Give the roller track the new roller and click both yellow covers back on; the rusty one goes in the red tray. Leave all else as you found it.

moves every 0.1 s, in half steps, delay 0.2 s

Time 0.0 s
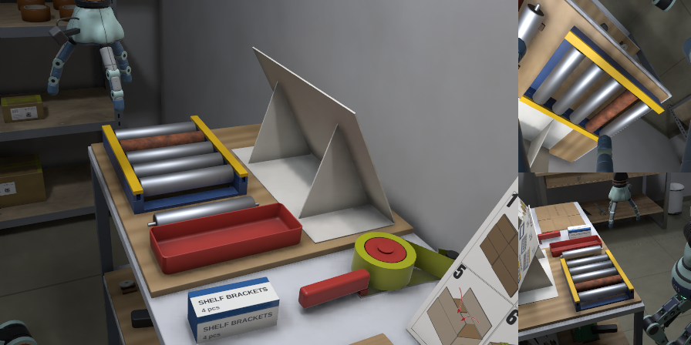C529 R434584473501600500439500580142t500418647i571541647m429541647e348523459

hold
B500497495
B501491482
B502482467
B502475455
B502473450
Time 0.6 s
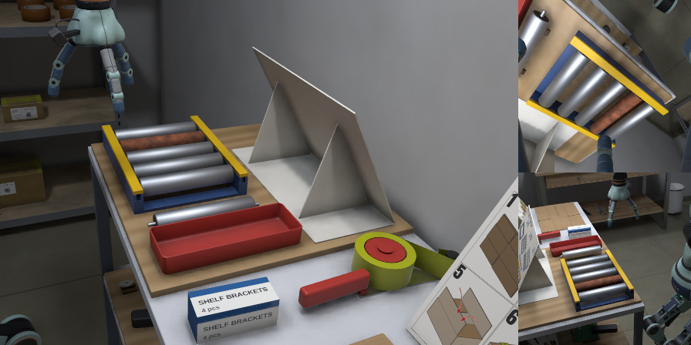C529 R436584469501600500442501582142t500418647i571541647m429541647e349523457

B502474451
B502479460
B501486475
hold
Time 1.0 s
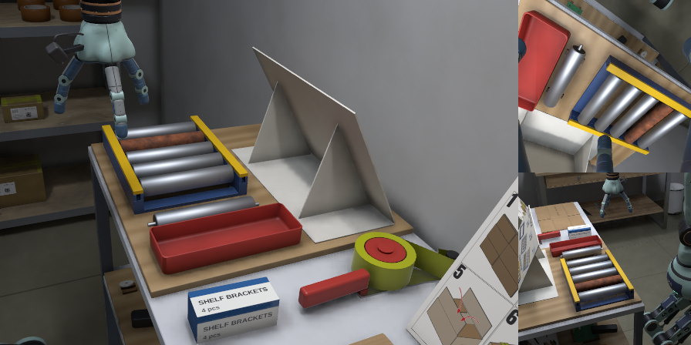C529 R445584447500600500455500589142t500418647i571541647m429541647e357523449

hold
hold
hold
hold
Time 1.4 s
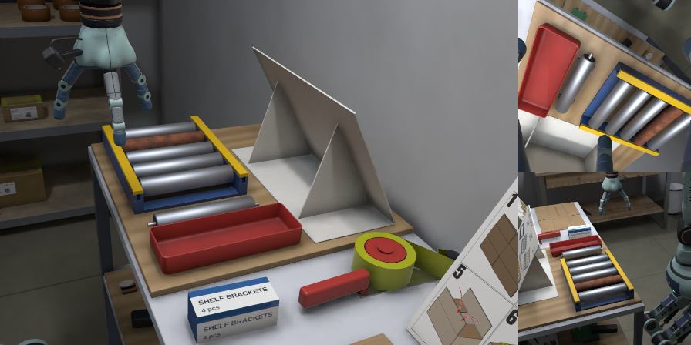C529 R446584442501600500457500590142t500418647i571541647m429541647e359523446

hold
hold
R497506511500498500500t500508500i493496500m507496500
R493510522500494500500t500512500i490494500m510494500
R491514531500486500500t500511500i490495500m510495500
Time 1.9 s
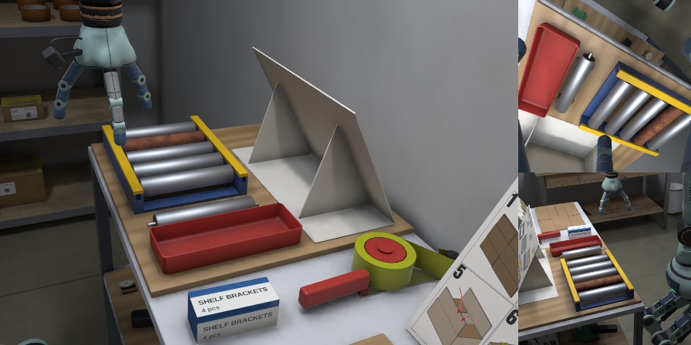C529 R446584443500600500457500590142t500418647i571541647m429541647e359523446

R492516535500480500500t500508499i491495499m509495499
R490518535500476500500t500506500i491495500m509495500
R490516535500474500500t500505500i491494500m509494500
R490516535502474500500t500506500i490494500m510494500
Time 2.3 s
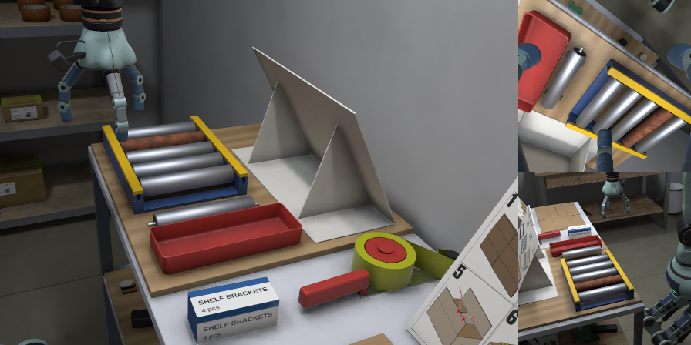C529 R444587449500600499449501586120t500432647i559534647m441534647e357523445

R490518535502476500500t500507500i490494500m510494500
R490516535500476500500t500508500i490494500m510494500
R488516536500474502500t500508500i490494500m510494500
R490516535500476502500t500508500i490494500m510494500
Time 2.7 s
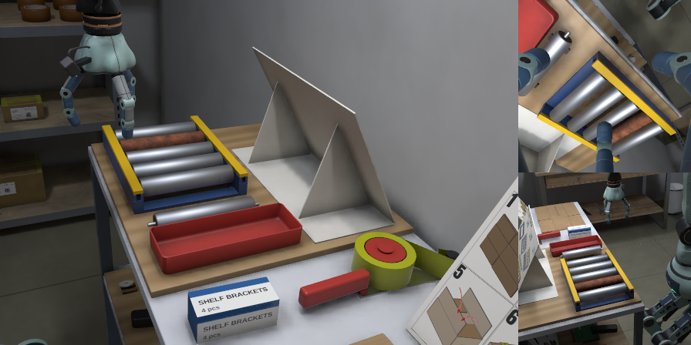C529 R442592458501600500432501573093t500441647i545526647m455526647e356523443

R492516535500476500500t500508500i489494500m511494500
R491518537502474500500t500508500i489494500m511494500
R488518536502474500500t500511500i495497500m505497500
R490516535500476500500t500512500i495497500m505497500
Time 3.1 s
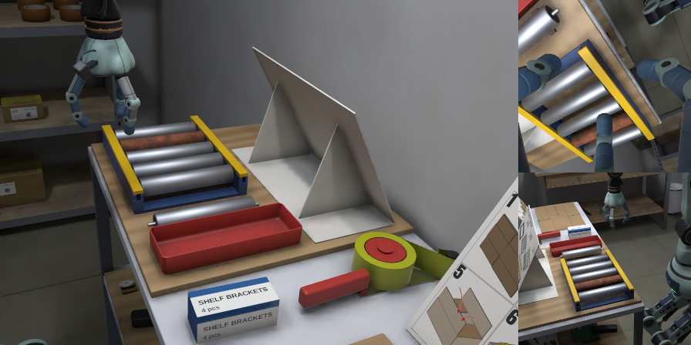C529 R440595465500600499420501560071t500449647i535520647m465520647e356523443

R490516535500476500500t500512500
R490518535502476500500t500503499i493496498m507496498
R490516535502476500500t500514496i481489492m519489492
R490516535500476502500t500505499i496498498m504498498
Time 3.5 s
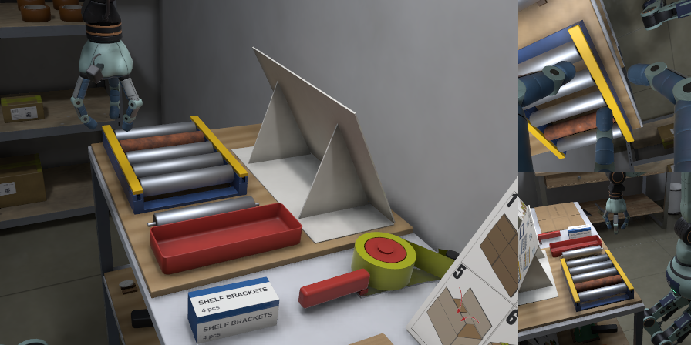C529 R438599473500600499410501544051t500463647i528516647m472516647e358523442

R492516535500476502500t500512497i490494496m510494496
R492516535502474500500t500497502i511506504m489506504
R490516535502474500500
R490518535500476500500
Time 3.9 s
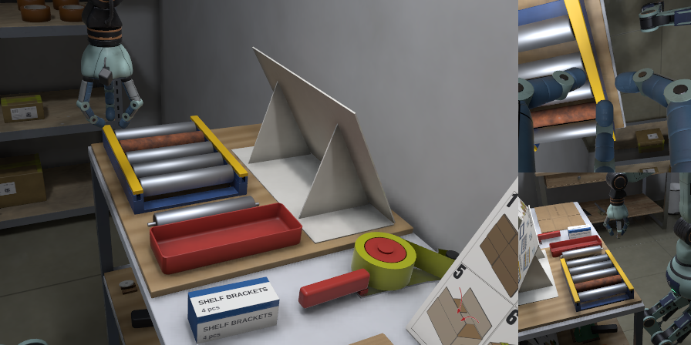C529 R436603482500600500403500524025t500475644i516509643m484509643e361523442

R490518535500476500500
R490516535500476500500
R490516533500476500500
R490518533502474500500
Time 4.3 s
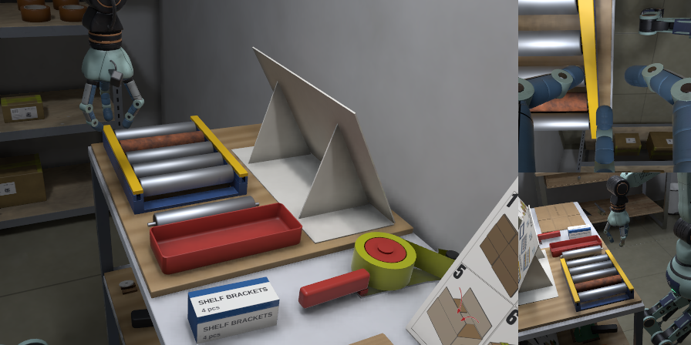C529 R434607490500600500400500505045t500469646i526515646m474515646e364523443

R492520533502474501500
R492522533500476502500
R491526531500476500500
R493528529500476500500
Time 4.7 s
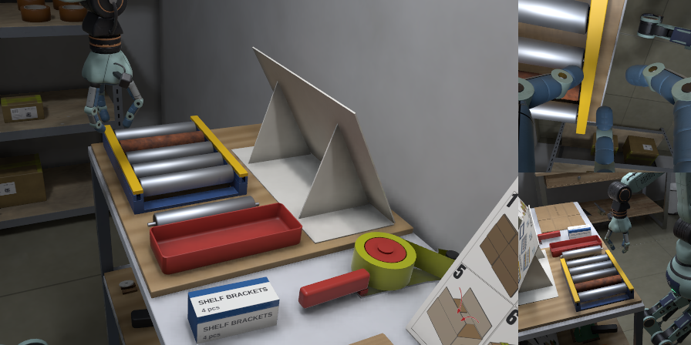C529 R432611497500600500401500485045t500469646i527515646m473515646e367524445

R492528525502476500500
R494532524502476500500
R493534522500478500500
R496530517500484500500
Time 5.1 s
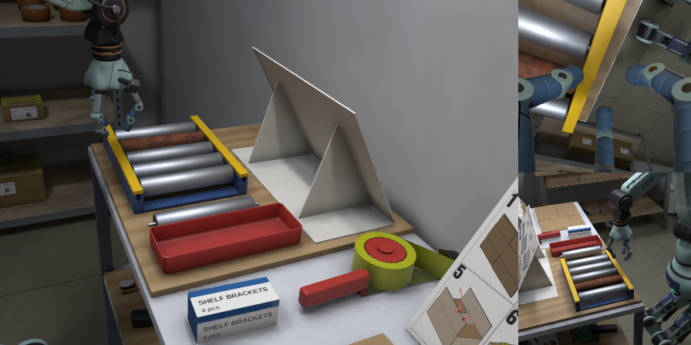C529 R430616503500600500405500469045t500469646i527515646m473515646e369525447

R497524511
R497512505500498500500
hold
hold
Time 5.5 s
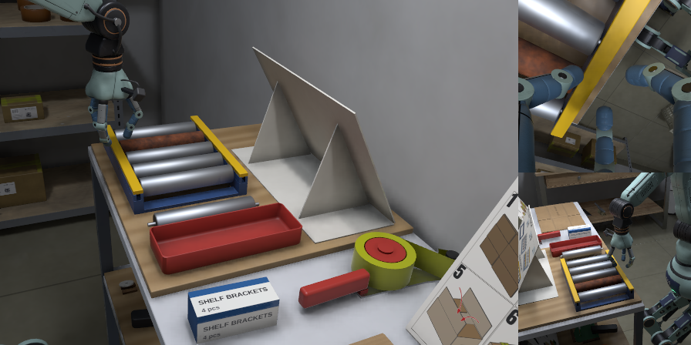C529 R429623507500600499409500458045t500469646i527515646m473515646e373526451

hold
R503512505502500500500
R504526509
R504530507
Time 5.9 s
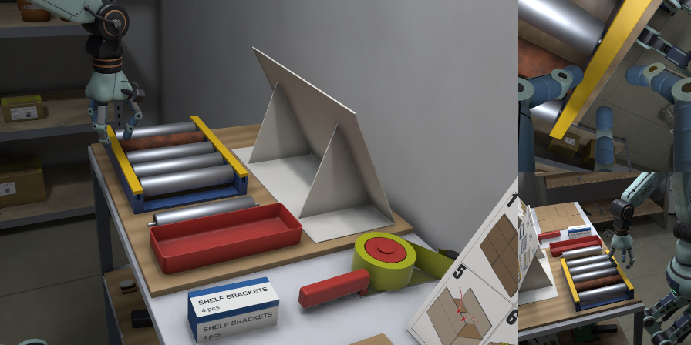C529 R429623507500600500409500458045t500469646i527515646m473515646e373526451

R502530501
R500526498
R500520500
R500510500
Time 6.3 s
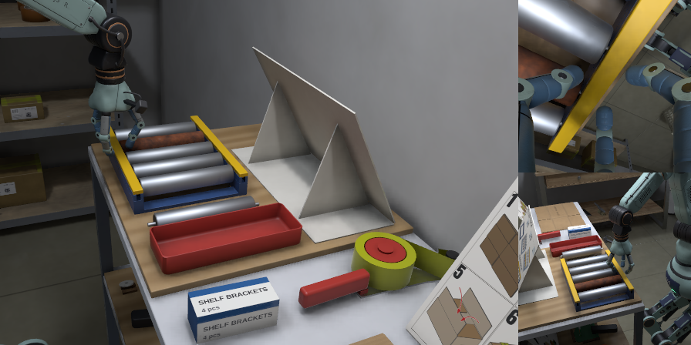C529 R430630508500600500409500458045t500469646i527515646m473515646e375527453

hold
hold
Rt500506500i495497500m505497500
Rt500512500i490494500m510494500
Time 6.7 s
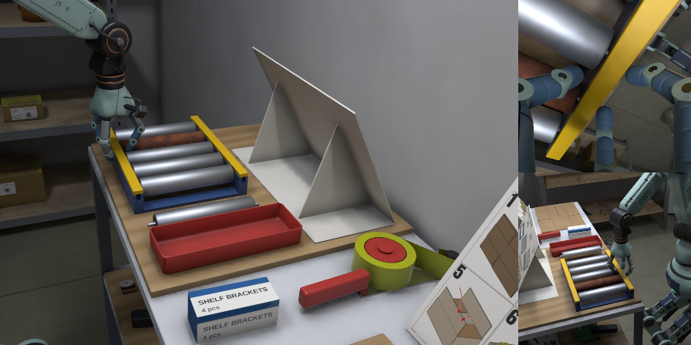C529 R430632508500600500409500458045t500469646i527515646m473515646e376527454

Rt500512500i490494500m510494500
Rt500511500i489494500m511494500
Rt500506497i493496496m507496496
Rt500515491i483489488m517489488
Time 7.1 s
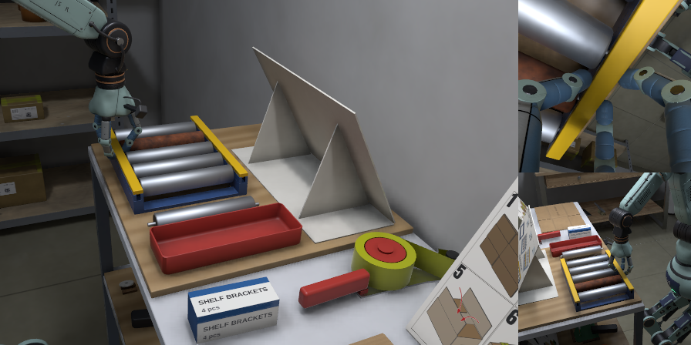C529 R430632508500600500409500458028t500478647i519511647m481511647e376527454

Rt500524485i475483480m525483480
R500500500t500525485
Rt500526485i483483487m517483487
Ri487482489m513482489
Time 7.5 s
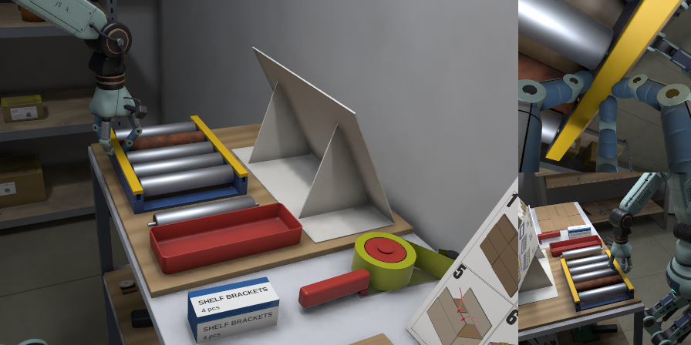C529 R430632508500600500409500458014t500480646i508510642m492510642e376527454

Rt500525487i488481489m512481489
Rt500525486
hold
Ri489481488m511480488
hold
Rt500526485i490480489m510480489
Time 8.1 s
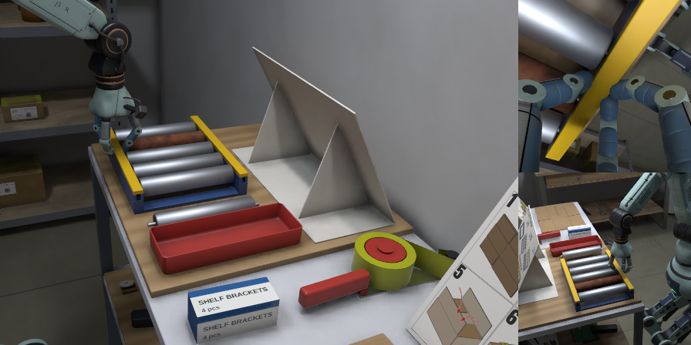C529 R430632508500600500409500458014t500480646i508509642m492509642e376527454

hold
hold
Ri491480489m509480489
R500494500i492479490m508479490
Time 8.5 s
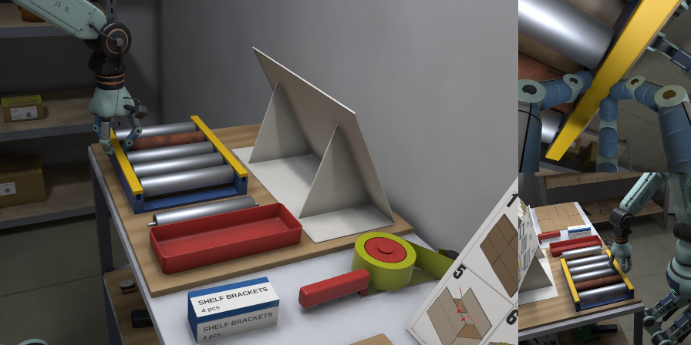C529 R430632508500600500409500458014t500479646i508509643m492509643e376527454

R500488500
R500482502
R500474502t500528484i493479490m507479490
R500478500
R500480500t500527486i481487484m519487484
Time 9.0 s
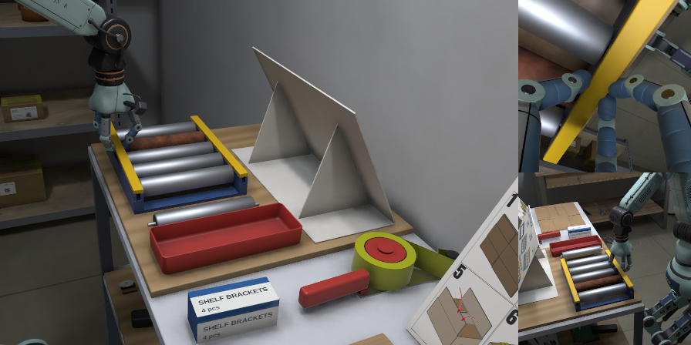C529 R430630508500600500409500458013t500478646i508507643m492507643e375527453

hold
hold
R500500500
hold
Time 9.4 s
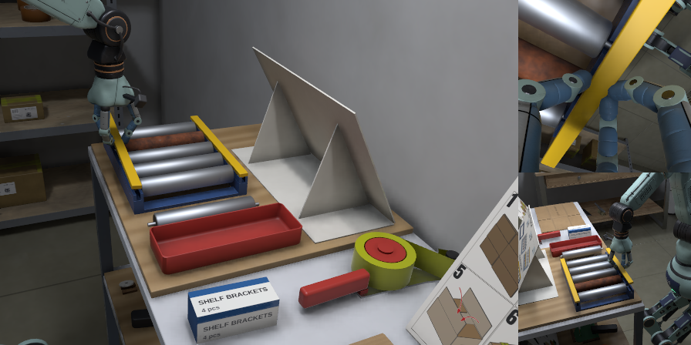C529 R429626508500600500409500458012t500479646i506508641m494508641e374526452

R502498500
R507490496500504500500
R516484490500510500500
R533490482498528499500
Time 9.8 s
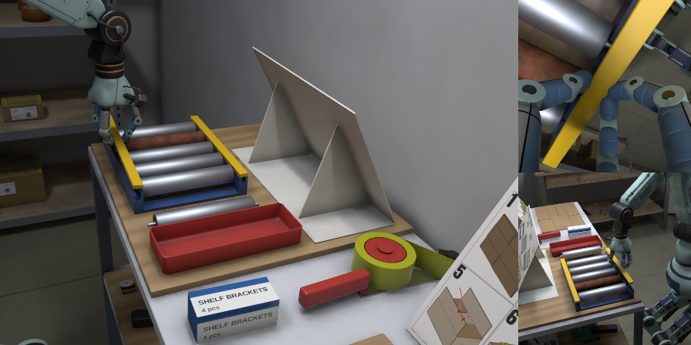C529 R430625508500600500409500459012t500479646i506508641m494508641e374526452

R547498472496546499500
R556500468496552499500
R559500465496556499500
R557500465496556499500
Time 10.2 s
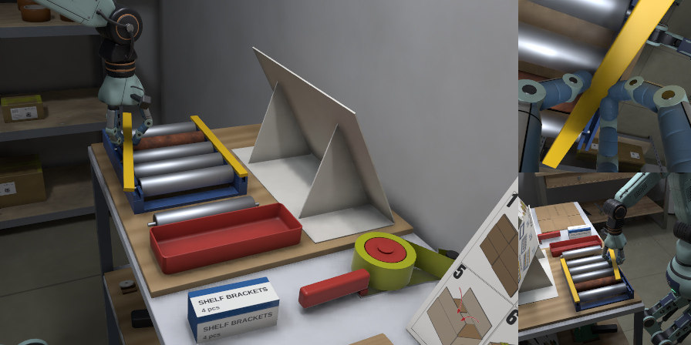C529 R438624503500600499402500482012t500479646i506508641m494508641e376527453

R558502467496556499500
R556502468496552501500
R552504469496546501500
R537512476496530499500
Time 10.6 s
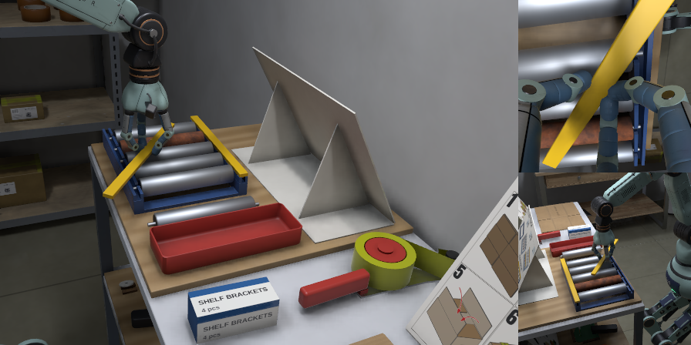C529 R452624495498600496404499529012t500479646i506508641m494508641e384530455

R521518486498512499500
R509518496
R502516500
R500510500
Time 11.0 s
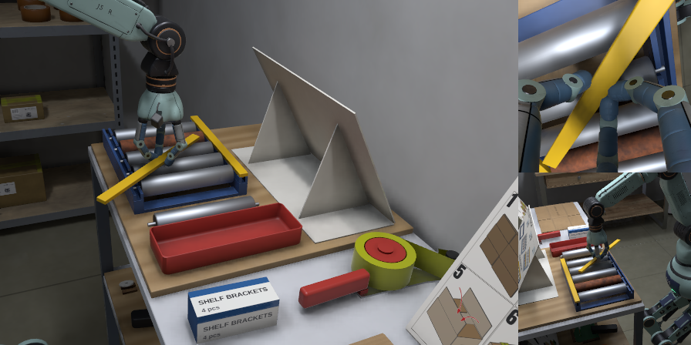C529 R458627491498600495409500543012t500479646i506508641m494508641e388532456

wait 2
Ri483487486m516487487
Rt500519490i490491492m509491493
Rt500505497i505499501m494500502
Rt500494500i516506505m484506505
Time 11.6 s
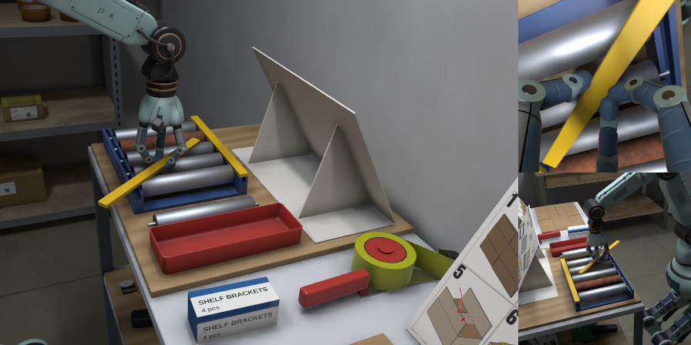C529 R458629491498600495409500542012t500479646i506508641m494508641e388532457

Rt500493500i518506505m482507505
Rt500493501i518506505m482506505
Rt500497501i508502502m486503504
Ri501500500m487501503
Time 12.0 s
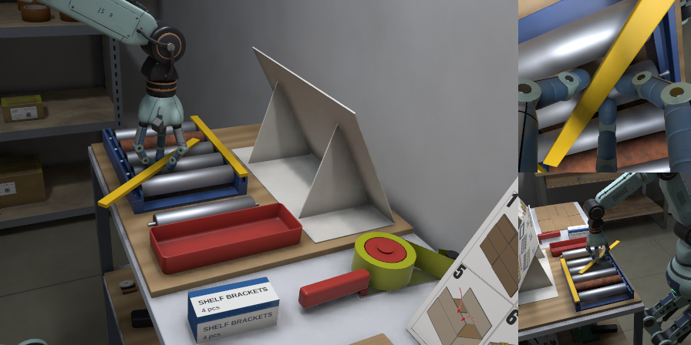C529 R458629491498600495409501542029t500474646i518513645m485513644e388532457

Rt500501500
Rm489500503
Ri499499500
hold
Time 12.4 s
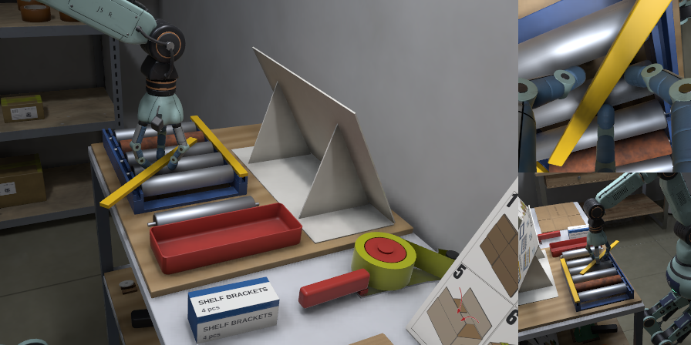C529 R458628491498600495409500542041t500471647i525515647m477515646e388532457

hold
hold
Rm500497501
R500500498t500497500i503502500m500498500
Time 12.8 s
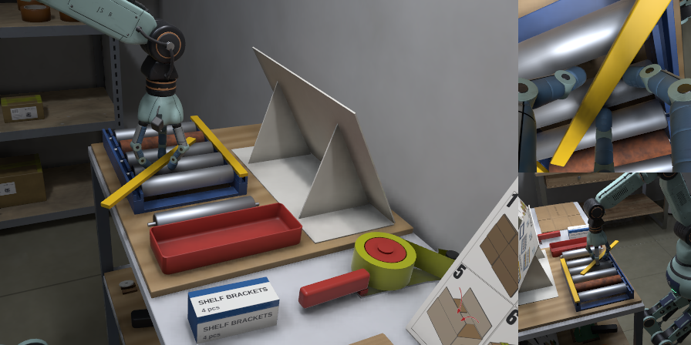C529 R458629491498600495409500542045t500472647i524514647m468517648e388532457

R502484500m501498499
R507466504500504500500m503498499
R516462515500524500500m504500499
R525472525500546500500m504500499
